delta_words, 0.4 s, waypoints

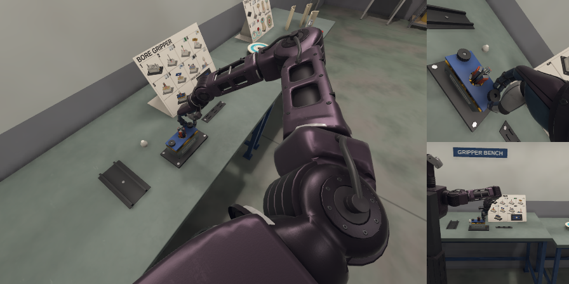R -100 514 435, 10 99 -3, -94 11 31, 29, tips 12 18 104, 20 60 105, 5 60 105, -8 34 53, -18 33 48. Base. Camera 617, 0 83 56, 100 0 0

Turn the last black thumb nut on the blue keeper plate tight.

R down 1 ccw 29 close 9t501505500i500496500m501496500r500500502l500500502 B500500500
